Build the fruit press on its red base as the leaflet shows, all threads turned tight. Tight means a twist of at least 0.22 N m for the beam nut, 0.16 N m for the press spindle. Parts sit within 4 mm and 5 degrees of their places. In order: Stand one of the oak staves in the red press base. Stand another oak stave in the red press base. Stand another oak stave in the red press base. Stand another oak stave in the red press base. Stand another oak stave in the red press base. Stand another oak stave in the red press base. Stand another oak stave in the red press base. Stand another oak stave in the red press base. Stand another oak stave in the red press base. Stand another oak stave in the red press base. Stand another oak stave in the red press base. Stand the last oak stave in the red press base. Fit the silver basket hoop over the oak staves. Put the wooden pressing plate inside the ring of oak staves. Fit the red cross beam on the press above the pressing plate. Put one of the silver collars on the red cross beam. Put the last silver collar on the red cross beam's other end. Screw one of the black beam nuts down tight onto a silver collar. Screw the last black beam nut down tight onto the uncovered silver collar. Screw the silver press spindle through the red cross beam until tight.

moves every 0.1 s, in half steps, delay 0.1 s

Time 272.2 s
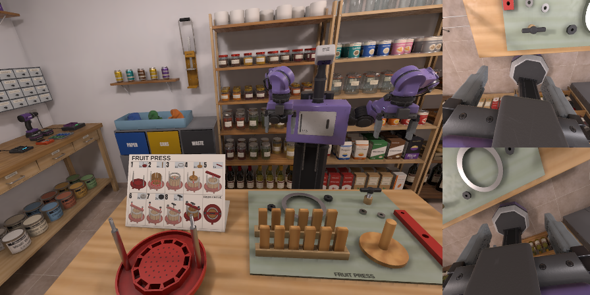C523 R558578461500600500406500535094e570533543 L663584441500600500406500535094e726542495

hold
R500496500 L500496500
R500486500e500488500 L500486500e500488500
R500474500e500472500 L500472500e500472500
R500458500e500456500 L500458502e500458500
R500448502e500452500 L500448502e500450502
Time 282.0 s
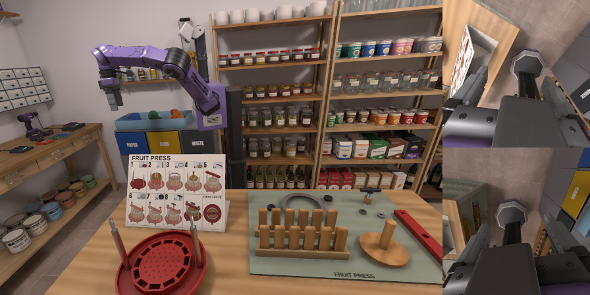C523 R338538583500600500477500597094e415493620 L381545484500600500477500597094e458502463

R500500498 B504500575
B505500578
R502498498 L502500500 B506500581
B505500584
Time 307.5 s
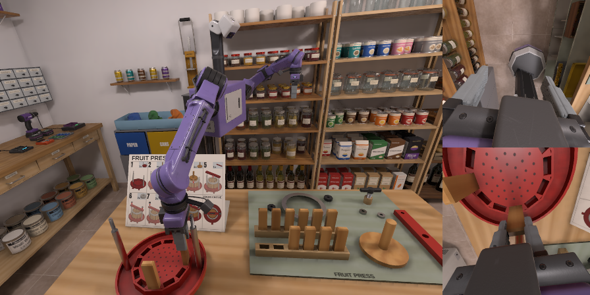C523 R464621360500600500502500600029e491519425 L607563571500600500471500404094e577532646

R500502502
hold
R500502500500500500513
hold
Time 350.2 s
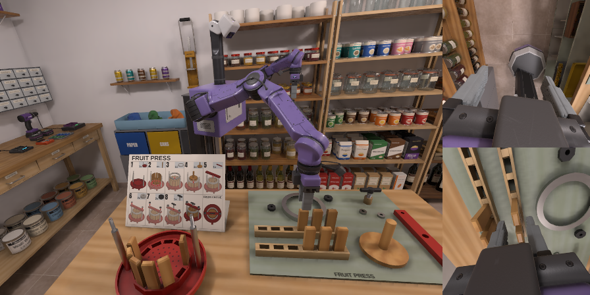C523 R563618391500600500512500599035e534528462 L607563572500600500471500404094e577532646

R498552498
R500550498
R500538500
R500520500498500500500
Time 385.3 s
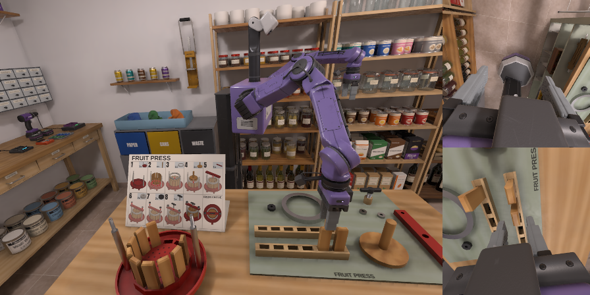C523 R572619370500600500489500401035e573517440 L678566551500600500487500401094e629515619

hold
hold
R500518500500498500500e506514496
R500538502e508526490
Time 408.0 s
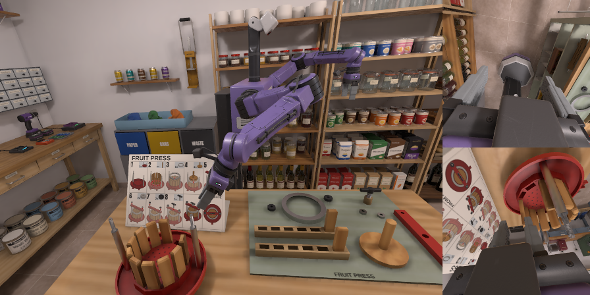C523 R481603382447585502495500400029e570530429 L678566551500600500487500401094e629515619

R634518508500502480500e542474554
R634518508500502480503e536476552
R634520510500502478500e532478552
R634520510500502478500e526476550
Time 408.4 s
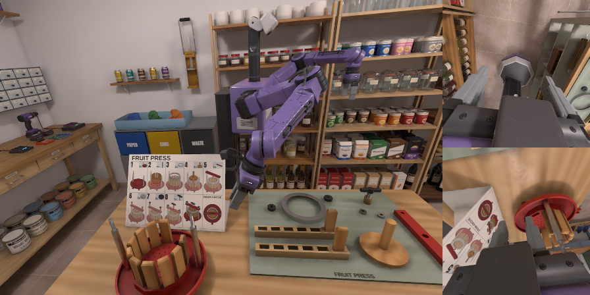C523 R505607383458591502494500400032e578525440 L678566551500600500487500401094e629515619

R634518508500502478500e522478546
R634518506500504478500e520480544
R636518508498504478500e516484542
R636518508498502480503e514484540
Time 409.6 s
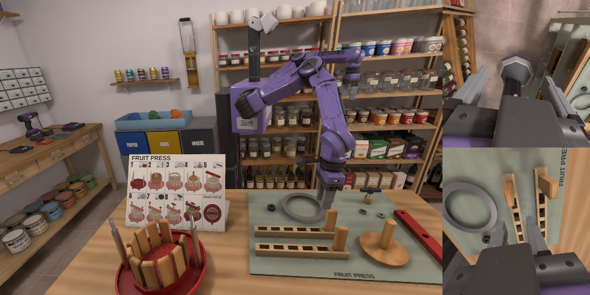C523 R579616388496600500490500401035e587519460 L678566551500600500487500401094e629515619

R538514502
hold
hold
hold
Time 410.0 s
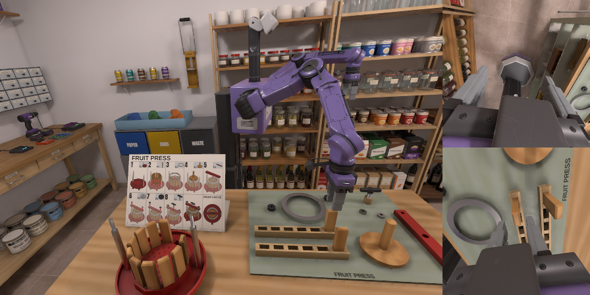C523 R586618389500600500489500401035e588520461 L678566551500600500487500401094e629516619

hold
R500520500
R498540500
R498554500
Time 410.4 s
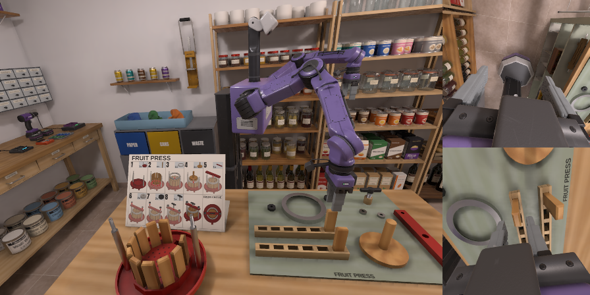C523 R586620389500600500489500401035e588520460 L678566551500600500487500401094e629516619

R500552500
R500536500
R500518500
R500506500
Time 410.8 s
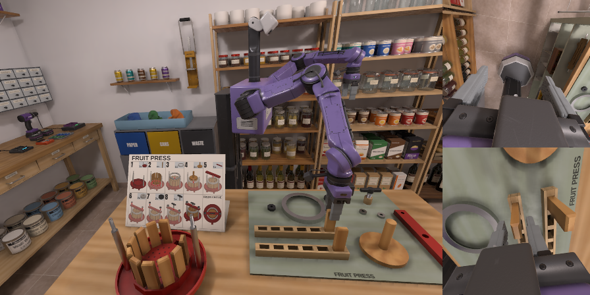C523 R585629389500600501489501401035e589525457 L678566551500600500487500401094e629516619

hold
hold
R500500500498500500465
Re504504504
R500498500
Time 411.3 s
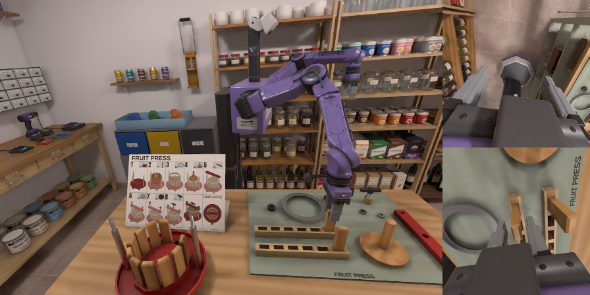C523 R585629389500600500489500401035e589525457 L678566551500600500487500401094e629516619

hold
R500494500
R500470500
R494442500e492468516
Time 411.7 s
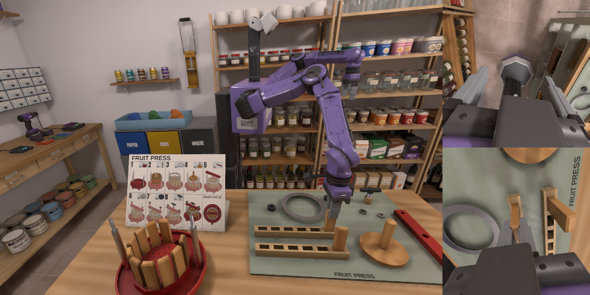C523 R585629389500600499489499401013e589526457 L678566551500600500487500401094e629515619

R464426498500504500500e486458514
R428428496502508500500e478456504
R400442494502510500500e472460490
R386456490502512500500e470466480
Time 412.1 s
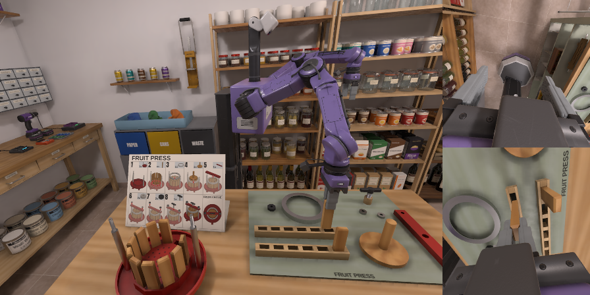C523 R580617388500600499487499401013e587518460 L678566551500600500487500401094e629515619

R378464490500512500500e468472472
R378468490500512500500e466474468
R378468492500512502500e464478466
R378468492500512502500e462482462
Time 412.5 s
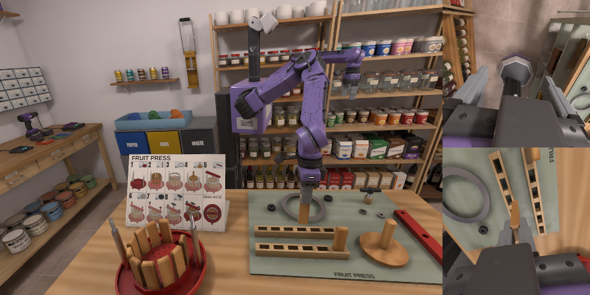C523 R558610386501600500479500402013e581512455 L678566551500600500487500401094e629515619

R378468490500512502500e458484460
R378468490500512500500e456486458
R378468490500512502500e452488456
R378468490500510502500e450492456
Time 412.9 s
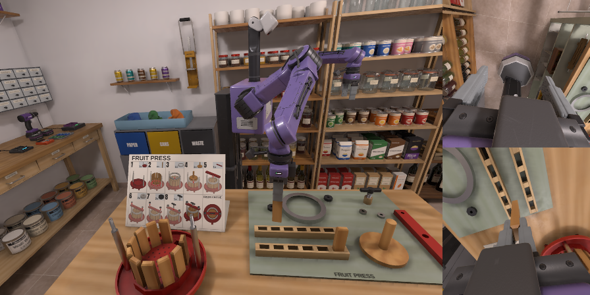C523 R535604384501600500472500404013e573509447 L678566551500600500487500401094e629515619

R378468490500510502500e444494456
R378468490500510500500e440496454
R378468490500512500500e436498456
R378468490500512502500e434500456
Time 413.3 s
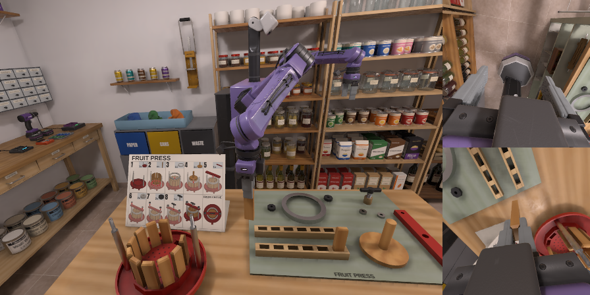C523 R512598382501600500465500406013e562507439 L678566551500600500487500401094e629516619

R378470490500512502500e430502460
R378468490500512502500e426504462
R378468492498512500500e422508464
R378468492498512502500
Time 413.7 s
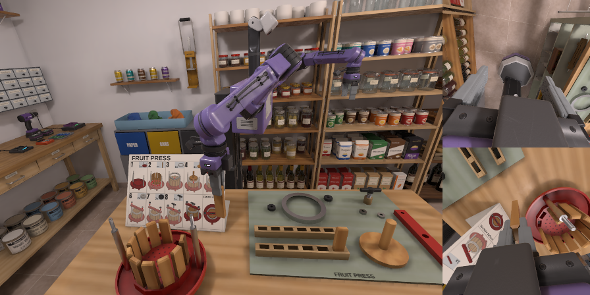C523 R489592380500600501458501409013e549507431 L678566551500600500487500401094e629515619

R378468490500512502500
R382472490500510502500
R396486492500510500500
R418500494498508500500e436526482
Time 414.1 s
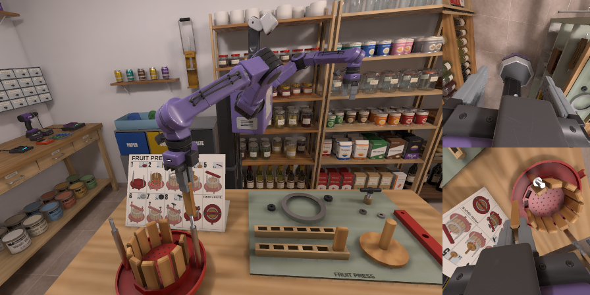C523 R466586378500600501451501413013e532509425 L678566551500600500487500401094e629515619

R452506496
hold
hold
R504496500500500502500
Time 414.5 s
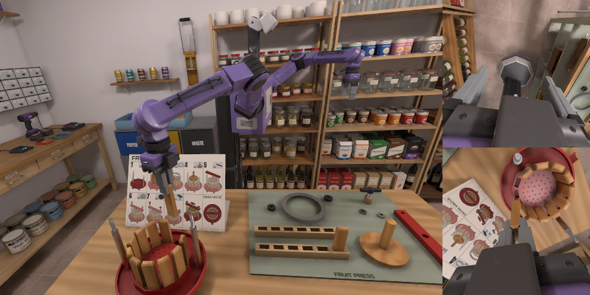C523 R455586377501600500448501414013e523513422 L678566551500600500487500401094e629515619

hold
hold
R496528496
R496558494
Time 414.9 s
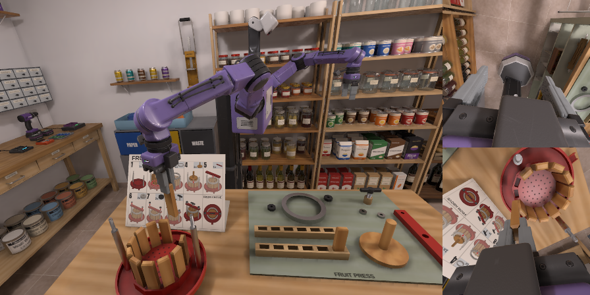C523 R455586377500600500448500414013e524513422 L678566551500600500487500401094e629515619

R496594496
R498610498
R498612502
R500598502e488542482
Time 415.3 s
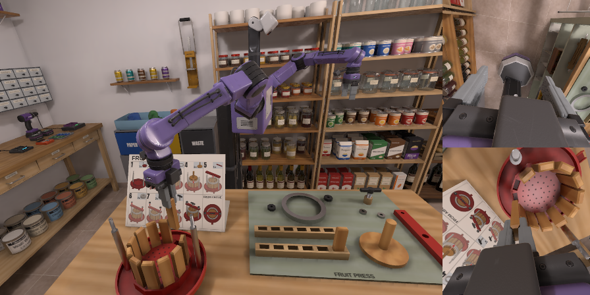C523 R455601376500600501448501414013e521518419 L678566551500600500487500401094e629515619

R500574502
R500556502
R500544500498500500500
R500542500
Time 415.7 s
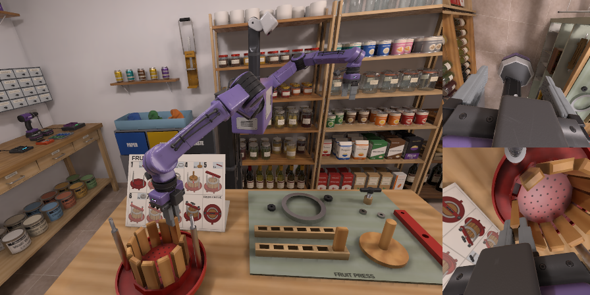C523 R455616376500600501448501414013e519525417 L678566551500600500487500401094e629516619

R500526500
R500512500
hold
hold
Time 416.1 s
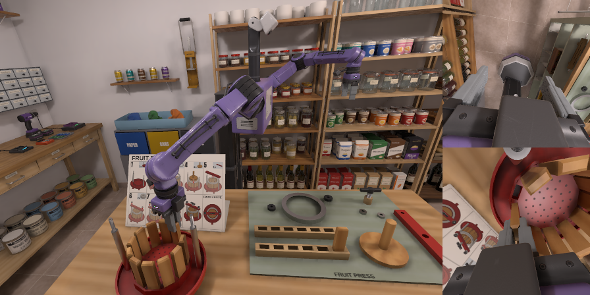C523 R455621377500600500448500414013e517527416 L678566551500600500487500401094e629516619

hold
R500504498500500498516
hold
hold
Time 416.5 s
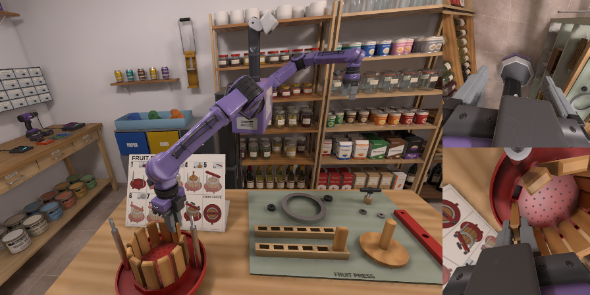C523 R455622377500600500448500414029e518527416 L678566551500600500487500401094e629516619

hold
R500492502
R500470502
R506446500
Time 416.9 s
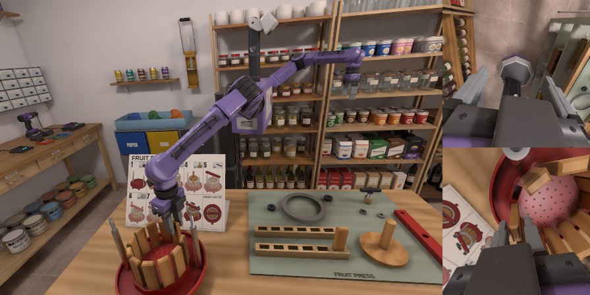C523 R455621376501600500448500414029e517527416 L678566551500600500487500401094e629516619

R540442496500496502500
R580454496500490500500
R612472494502488500500e582456518
R622484492502488500503e584464520
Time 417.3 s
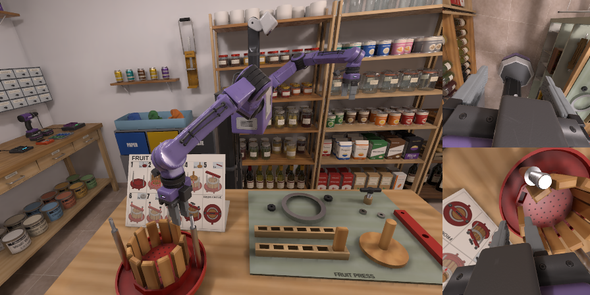C523 R464612376500600499452499413029e524520418 L678566551500600500487500401094e629516619

R624494492502488500500e582472522
R624498492500488500500e576474528
R622500492500488498500e572478530
R624498492500488498500
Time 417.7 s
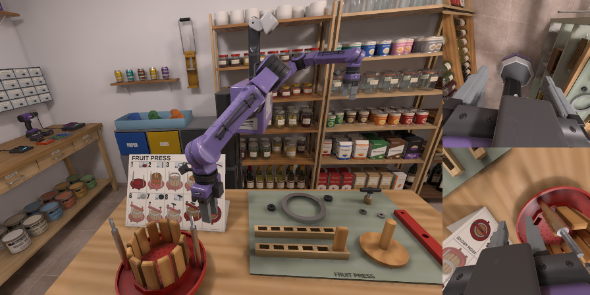C523 R487610374499600499458499409032e539514423 L678566551500600500487500401094e629515619

R624498492502488498500
R624498492502488500500
R622498492502488500500e562494532
R622498492500488498500e560498534
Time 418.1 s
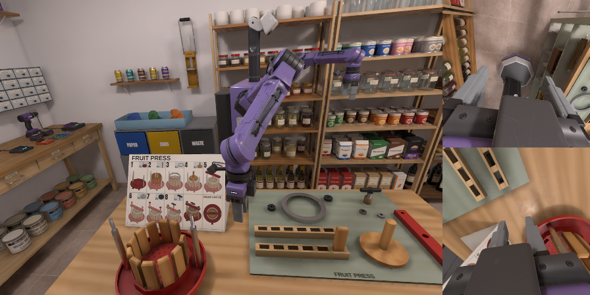C523 R510610373499600500466500406032e552511429 L678566551500600500487500401094e629515619

R622498492500488498500e556500534
R622498492500488498503e550500534
R622496492500488500500e548504532
R622498492500488500500e544506530
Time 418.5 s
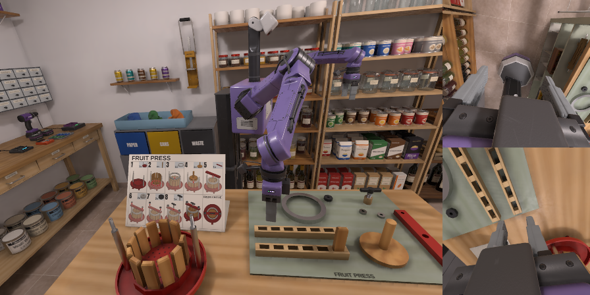C523 R533610372500600500473500404035e563511436 L678566551500600500487500401094e629515619

R622498492500488500500e540510528
R622498492500490498500e538512524
R622498492500490498500e536516522
R622498492500488498500e532520516
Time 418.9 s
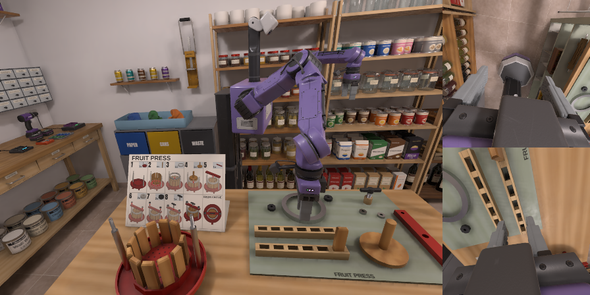C523 R556609370500600500480500402035e571513441 L678566551500600500487500401094e629516619

R620508492500488500500e530526510
R614522492500488500500e528534504
R588542494500492498500e524540494
R558554496500494498500
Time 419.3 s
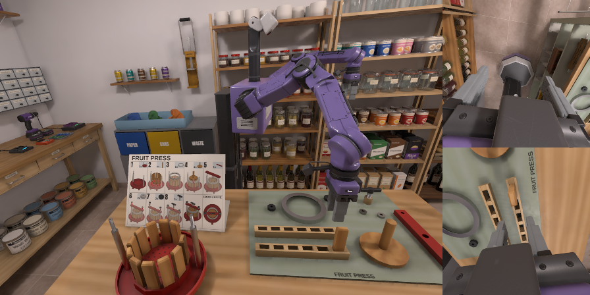C523 R578612369499600500487500401035e577517444 L678566551500600500487500401094e629515619

R526542498
R508520498
hold
hold
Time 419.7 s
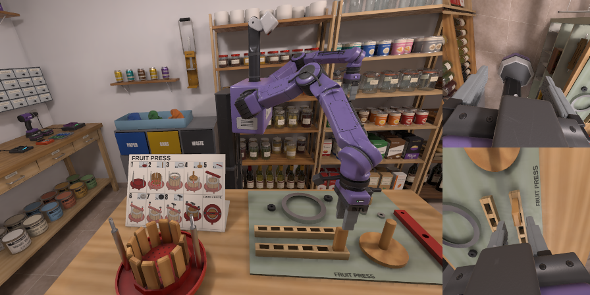C523 R584619369500600500489500401035e580523442 L678566551500600500487500401094e629515619

hold
R498518500
R498538500
R498552500
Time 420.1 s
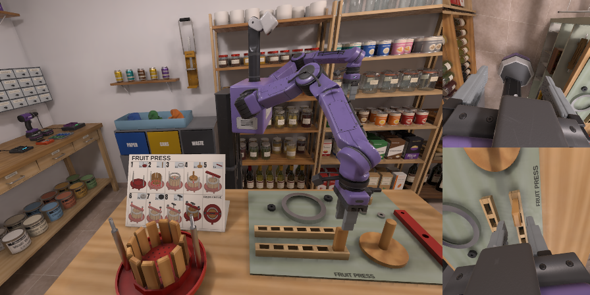C523 R583620369500600500489500401035e579523442 L678566551500600500487500401094e629515619

R498552498
R500536500
R500520500
hold
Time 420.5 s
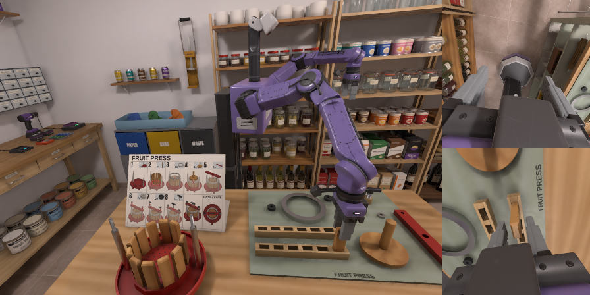C523 R583629369500600500489500401035e580528439 L678566551500600500487500401094e629515619

hold
hold
R498500500500500500465
hold
hold
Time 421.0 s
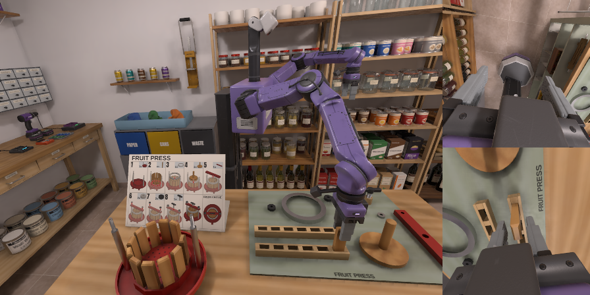C523 R583629369500600500489500401035e580529439 L678566551500600500487500401094e629515619

hold
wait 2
R500484500
R500458500e500478514
R486434506500504500500e496460520
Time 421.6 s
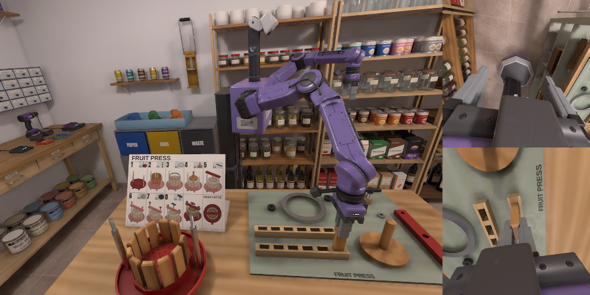C523 R583628369500600500489500401013e580528439 L678566551500600500487500401094e629515619

R456424514500514500500e490448524
R424428522500522500500e484442524
R404440526502524500500e480446520
R392454528502526500500
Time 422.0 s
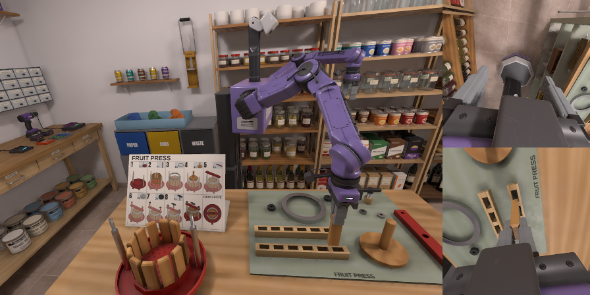C523 R576616370500600499482499402013e578519444 L678566551500600500487500401094e629516619

R388462528502526502500
R388464528502526502500e474462508
R388462526500524502500e472466504
R386462524500526500500e470470498
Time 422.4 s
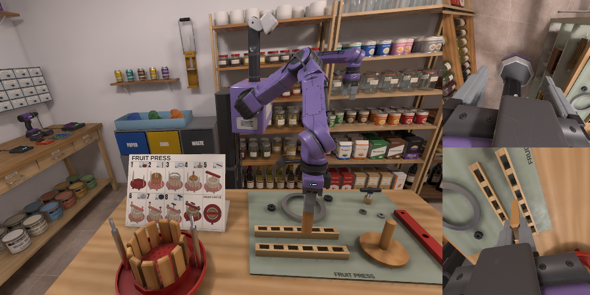C523 R556608375500600500466500406013e573510446 L678566551500600500487500401094e629515619

R384464520500526500500e466474492
R382466516502526500500e464480486
R382468512502526502500e460484482
R384468508500526502500e458488478
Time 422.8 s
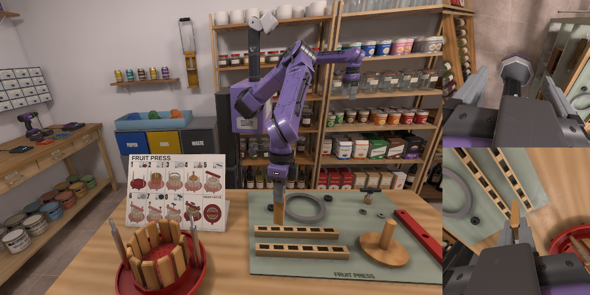C523 R535601379501600500451500413013e567505445 L678566551500600500487500401094e629515619

R384468504500526502500e454492474
R384468498500526502500e450496468
R382468494500524500500e446500464
R382470488500524500500
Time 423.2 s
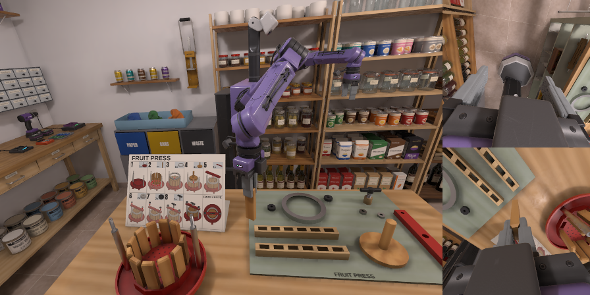C523 R513595380500600500437500423013e558503440 L678566551500600500487500401094e629516619

R382472482500524502500
R384474478500526502500
R384474476500526502500
R386474474500526500500e422522462
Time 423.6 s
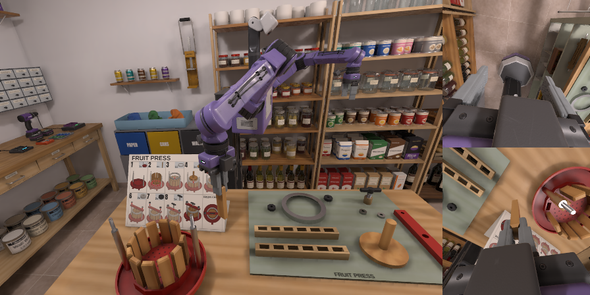C523 R491589377500600500425501434013e545504432 L678566551500600500487500401094e629515619

R384476474498524502500e420528464
R394484476498522502500e424532468
R412498480498518502500
R442506486500514500500
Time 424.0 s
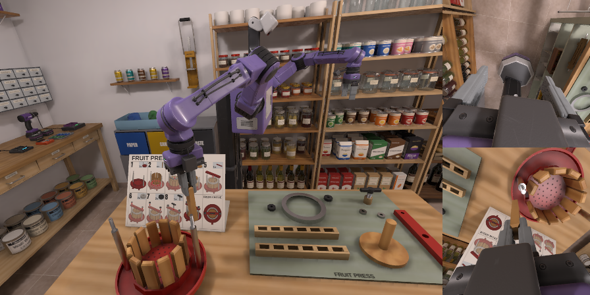C523 R469585372500600500416501446013e530509425 L678566551500600500487500401094e629515619

R472506492
hold
R502498500498500502500
hold
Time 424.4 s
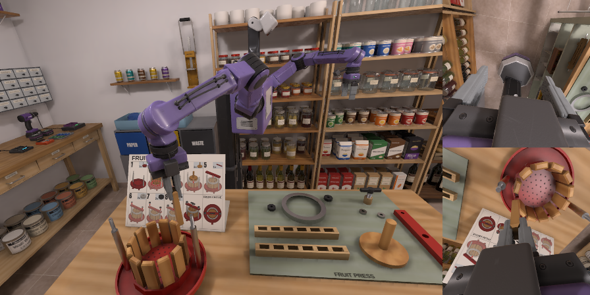C523 R462586370501600501412501452013e523512423 L678566551500600500487500401094e629515619

hold
hold
R496528500
R496558500
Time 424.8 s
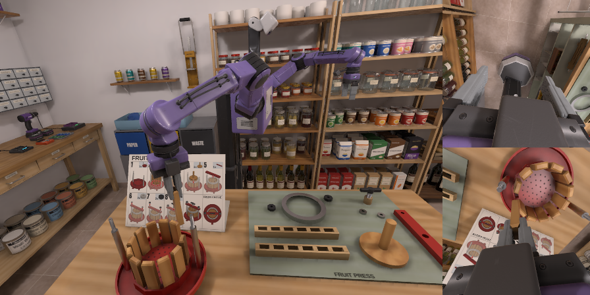C523 R462586370500600500412500452013e524512423 L678566551500600500487500401094e629515619

R498592500
R498608498
R500610500e490546476
R500598500
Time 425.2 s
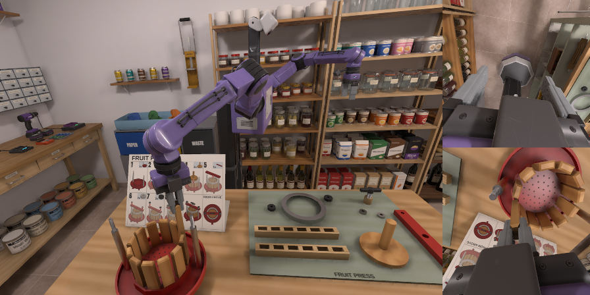C523 R461600370500600500412500452013e522517420 L678566551500600500487500401094e629515619

R500574502
R500554502
R500544500
R500540500
